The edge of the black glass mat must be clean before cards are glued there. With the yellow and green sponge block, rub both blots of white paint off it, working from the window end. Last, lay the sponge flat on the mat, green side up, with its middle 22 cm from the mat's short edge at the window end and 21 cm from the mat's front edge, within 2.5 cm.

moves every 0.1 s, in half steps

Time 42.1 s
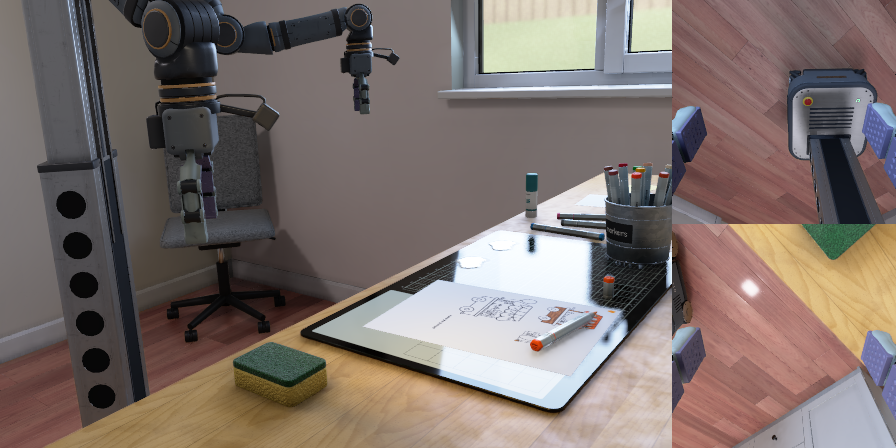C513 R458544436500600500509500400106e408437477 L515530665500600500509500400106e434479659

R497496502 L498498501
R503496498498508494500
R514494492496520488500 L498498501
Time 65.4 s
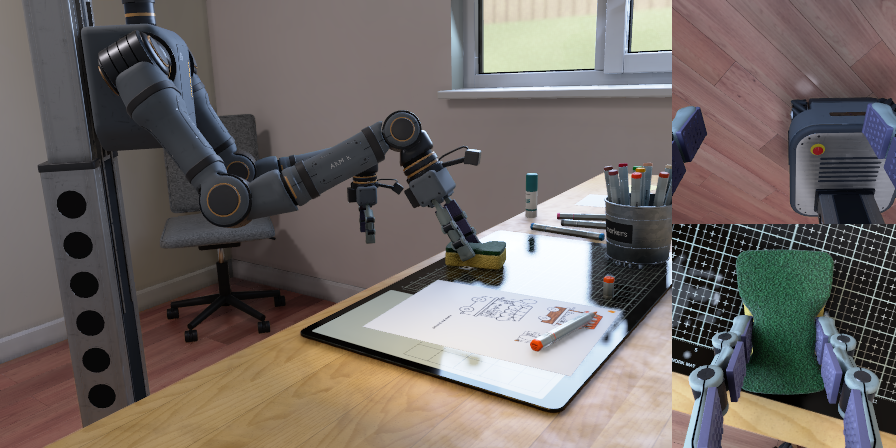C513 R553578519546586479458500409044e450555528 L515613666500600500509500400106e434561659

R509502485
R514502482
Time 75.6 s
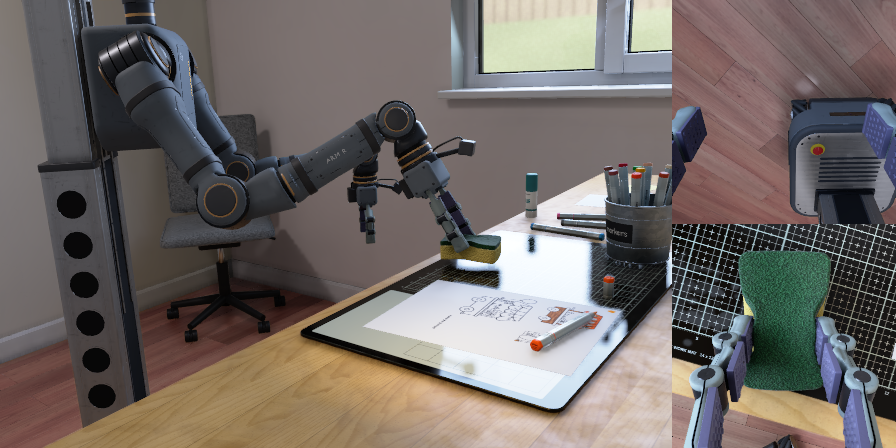C513 R552574518545587479458500409043e450554526 L515613666500600500509500400106e434561659

R610486416
R616492411
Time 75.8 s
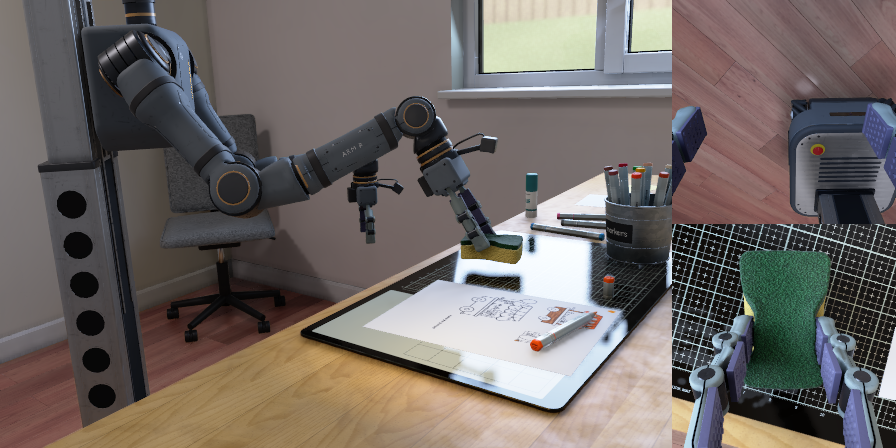C513 R560573512545587479458500409043e457548525 L515613666500600500509500400106e434561659

R615496410
R602502419
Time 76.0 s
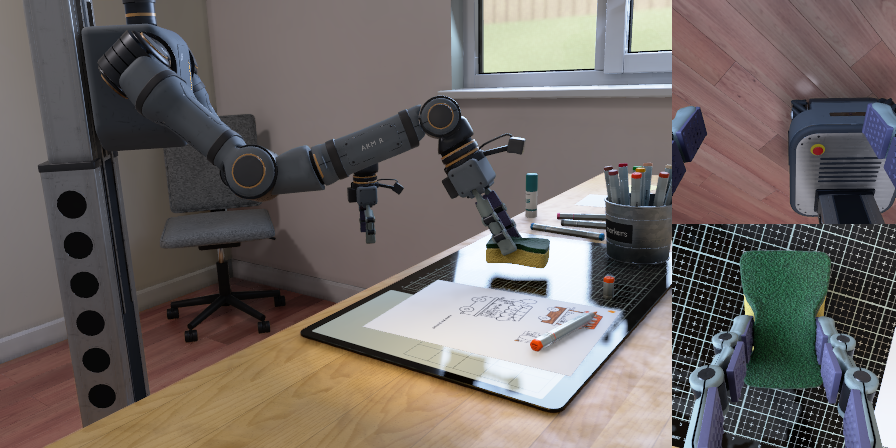C513 R567573507545587479458500409043e464540525 L515613666500600500509500400106e434561659

R586510432
R560518453
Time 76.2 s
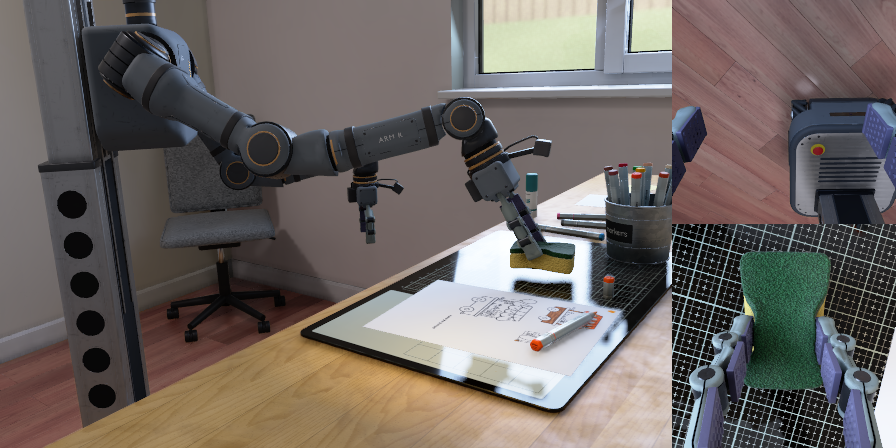C513 R575573500544587479458500409043e471531526 L515613666500600500509500400106e434561659

R536524474
R514520489
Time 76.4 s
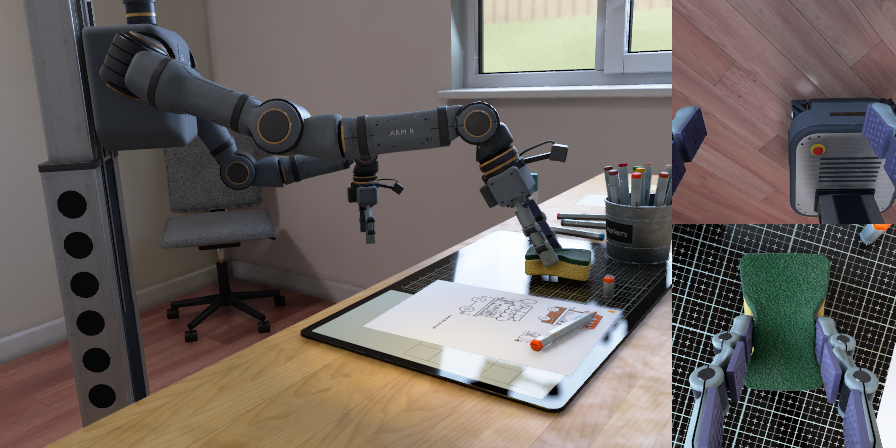C513 R580575496545587479458500409043e476522527 L515613666500600500509500400106e434561659

hold
hold
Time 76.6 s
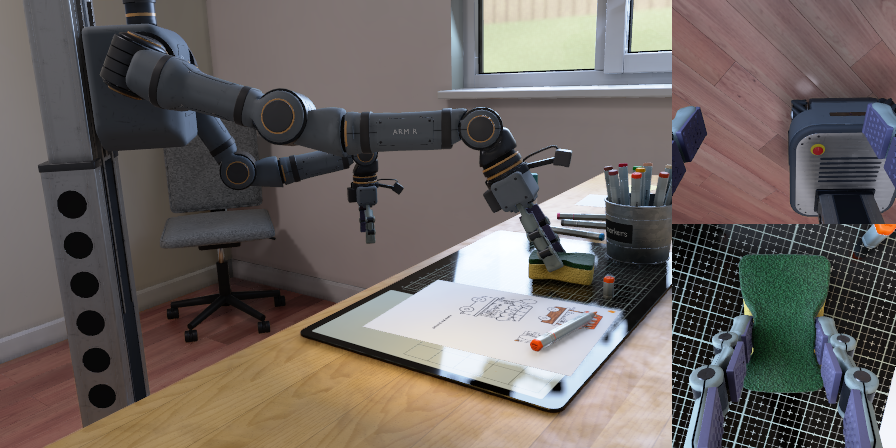C513 R582577495545587479458500409043e477519527 L515613666500600500509500400106e434561659

hold
hold
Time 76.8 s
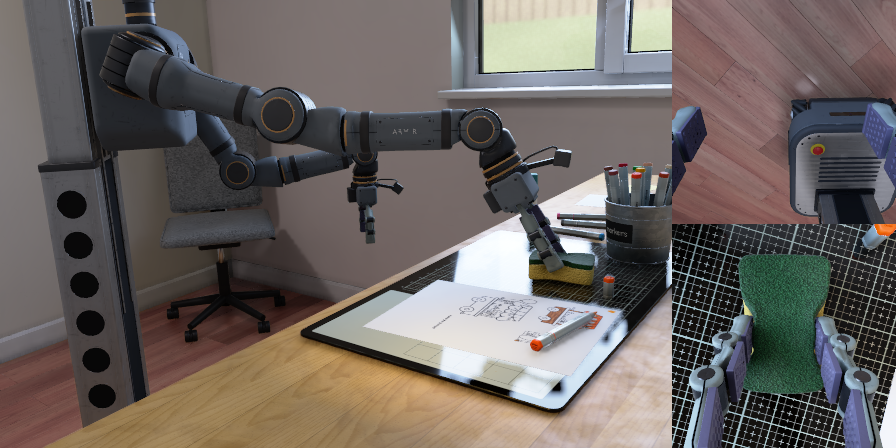C513 R582577495545587479458500409043e477519527 L515613666500600500509500400106e434561659

hold
R494500502500500500540
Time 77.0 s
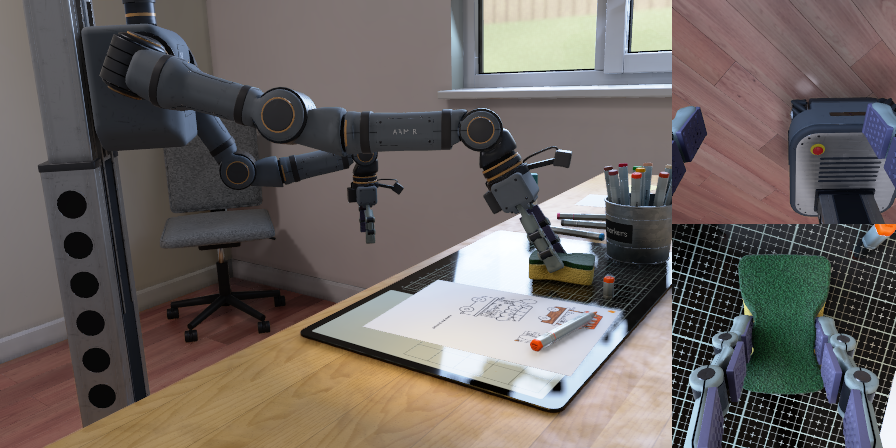C513 R582577495545587479458500409043e477519527 L515613666500600500509500400106e434561659

R494500502500500500540
R494498502500500500540
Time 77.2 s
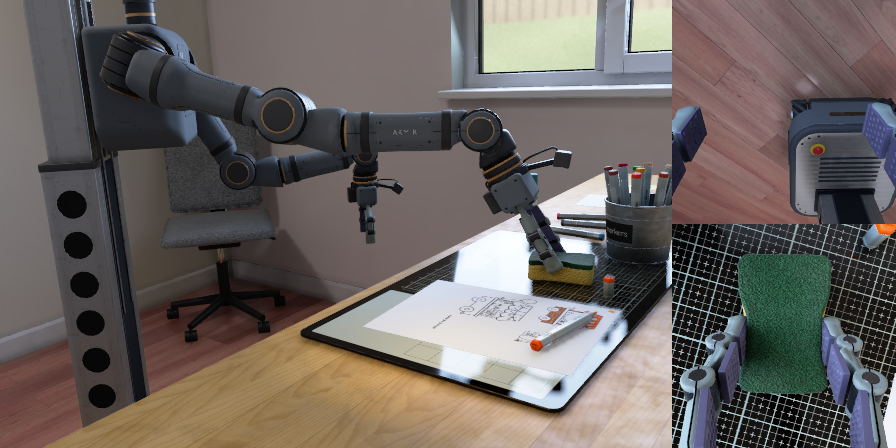C513 R582577495545587479458500409056e477519527 L515613666500600500509500400106e434561659

R497496502499500498537
hold
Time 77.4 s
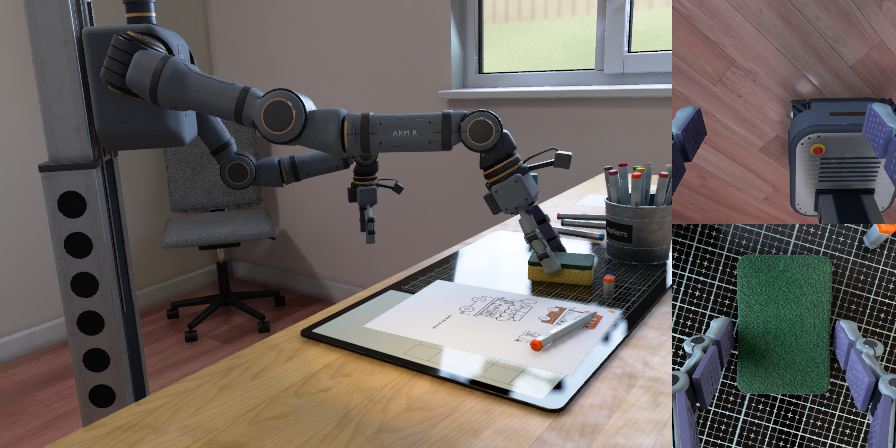C513 R582578495545587479458500409072e477520527 L515613666500600500509500400106e434561659

hold
R494496502
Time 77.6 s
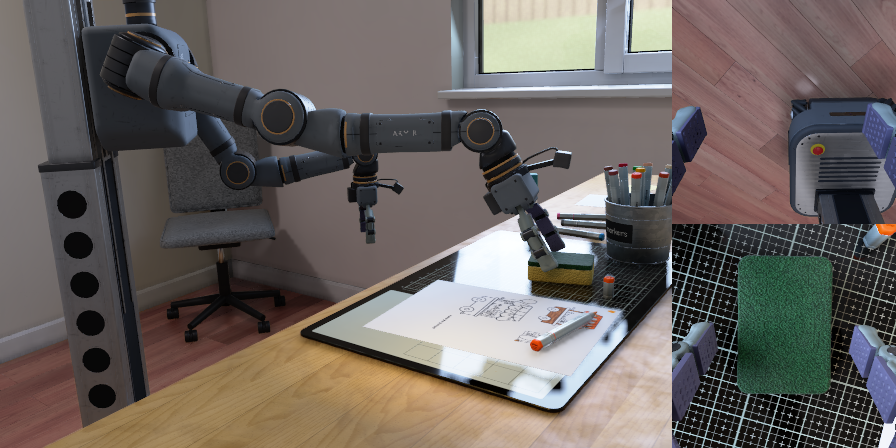C513 R582577495546586479458500409093e477520527 L515613666500600500509500400106e434561659

hold
hold
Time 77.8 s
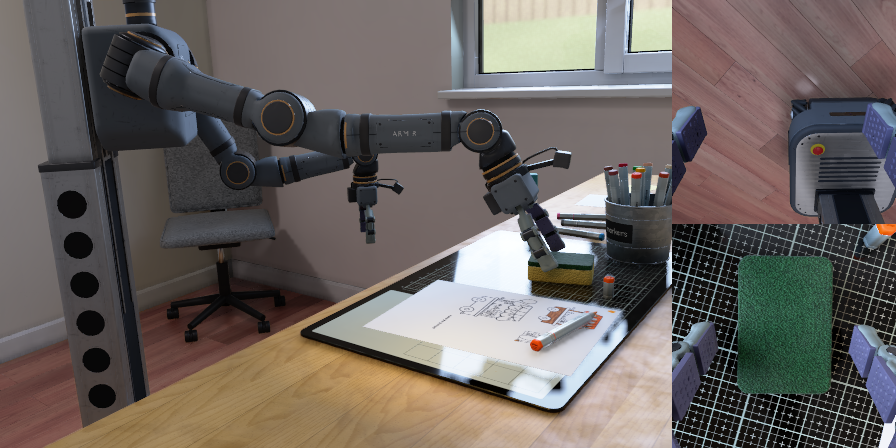C513 R582577495546586479458500409093e477520527 L515613666500600500509500400106e434561659

R488480504
R476460509
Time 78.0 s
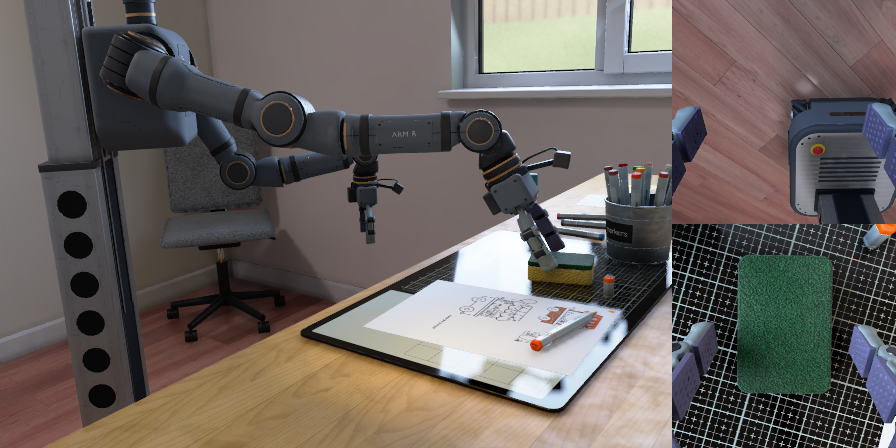C513 R582577495546586479458500409093e476521527 L515613666500600500509500400106e434561659

R462432517
R449412522
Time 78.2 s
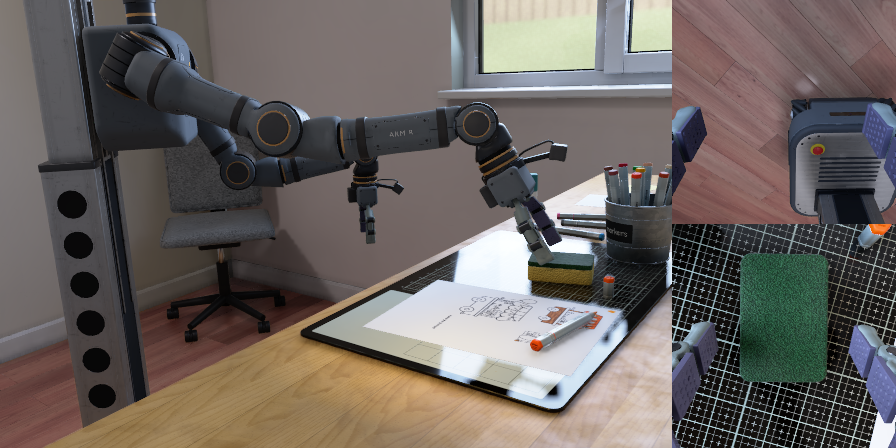C513 R580573496546586478458500409093e474526526 L515613666500600500509500400106e434561659

R449410525
R455422523
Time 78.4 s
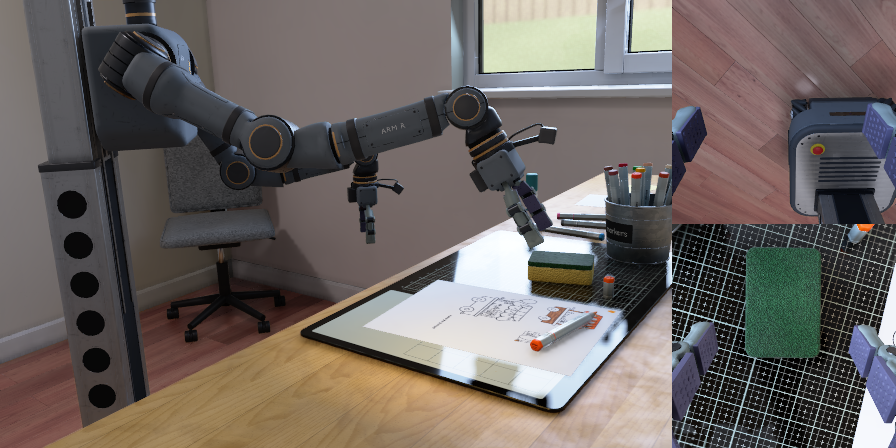C513 R576566498546586478458500409093e470531525 L515613665500600500509500400106e434561659

R468448515501500502500
R481470508
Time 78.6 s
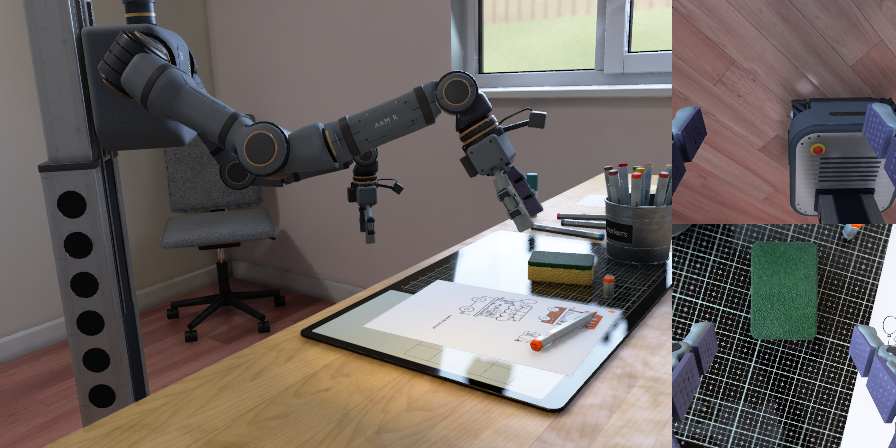C513 R573561499546586478458500409093e469533524 L515613666500600500509500400106e434561659

hold
hold
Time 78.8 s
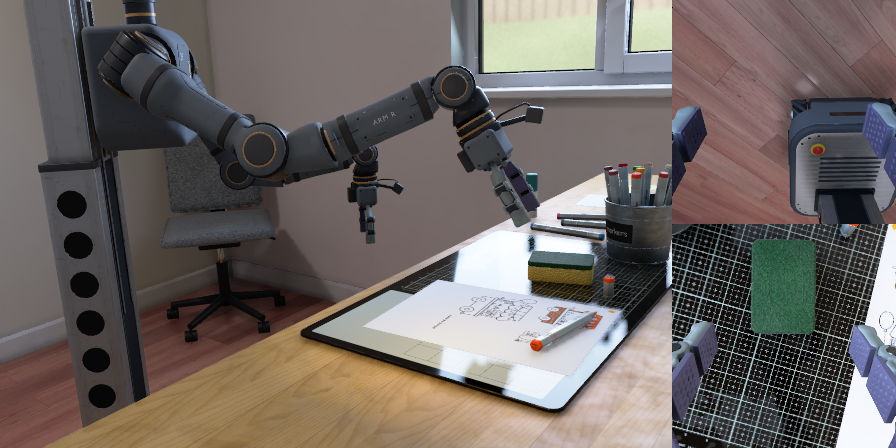C513 R572560499546586479458500409093e469533523 L515613666500600500509500400106e434561659

hold
hold
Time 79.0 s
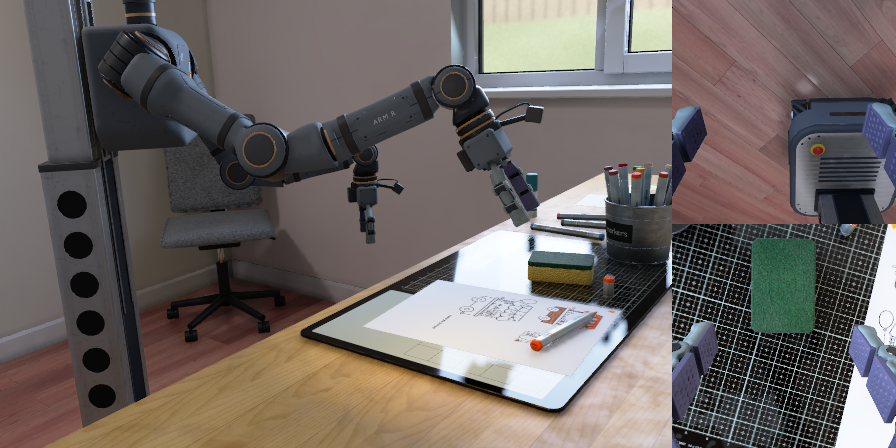C513 R572560499545586479458500409093e469533523 L515613666500600500509500400106e434561659

hold
hold
